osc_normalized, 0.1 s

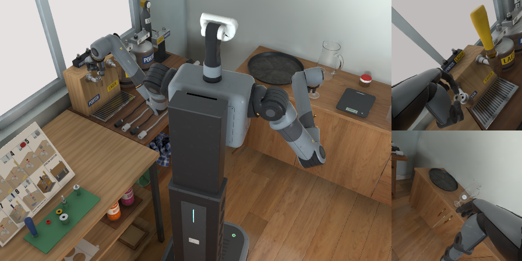R 512 -324 212, 0 0 -100, 100 0 0, 96, tips 17 -13 122, 29 106 123, 6 107 125, -18 107 121. L 294 641 279, 0 -1 -100, -46 -89 1, 6, tips 17 -29 108, 25 -58 109, 6 -45 65, -13 -42 58. Base. Camera -1064 -322 1395, 69 24 -68, 32 -95 -1

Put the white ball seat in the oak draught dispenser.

[0.000, 0.000, 0.000, 0.000, 0.000, 0.000, -1.00, 0.000, 0.000, 0.000, 0.000, 0.000, 0.000, 0.000, 0.000, 0.000, 0.000, 0.000, 0.000, 0.000, 0.000, 0.000, 0.000, 0.000, 0.000, 1.00, 0.000, 0.000, 0.000, 0.000, 0.000, 0.000, 0.000, 0.000, 0.000, 0.000, 0.000, 0.000, 0.000, 0.000, 0.000]
